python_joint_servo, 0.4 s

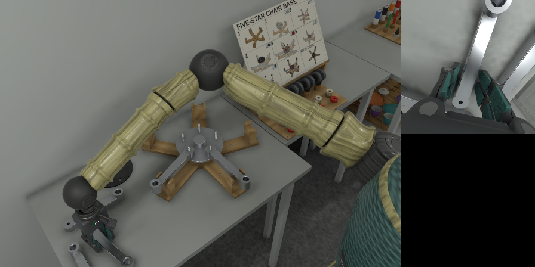R joints 110 30 56 84 -69 -68 -95, 859 -154 16, 1 0 -100, 64 77 1, 44. Torso joints 532. Camera 502 416 1033, 4 -70 -71, -100 -1 -4
arm.servo_j([1.913, 0.519, 0.973, 1.472, -1.212, -1.195, -1.652])
arm.gripper.move(0.044)
torso.move(0.532)

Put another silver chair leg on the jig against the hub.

arm.servo_j([1.903, 0.522, 0.979, 1.471, -1.221, -1.193, -1.649])
